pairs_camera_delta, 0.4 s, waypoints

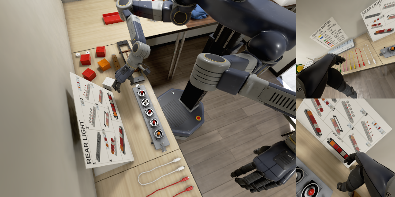R -131 -67 839, -4 49 87, -85 44 -29, 69, tips 15 5 125, 24 89 126, 6 89 125, -10 40 66, -22 39 60. L 311 206 465, -4 49 87, 79 -52 33, 96, tips 15 12 123, 21 -106 124, 4 -106 125, -13 -107 122, -28 -104 102. Base. Camera 792, 4 -49 -87

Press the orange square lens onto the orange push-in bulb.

R: position x=-89 y=-105 z=+55 rotation rx=+0.2 ry=-2.8 rz=-5.4 grip=+1 thumb thumb_x=+0 thumb_y=+0 thumb_z=+0 index index_x=+0 index_y=+0 index_z=+0 middle middle_x=+0 middle_y=+0 middle_z=+0 ring ring_x=+0 ring_y=+0 ring_z=+0 little little_x=+0 little_y=+0 little_z=+0 | L: position x=+0 y=+0 z=+0 | base forward=+0 left=+0 turn_left=+0.0
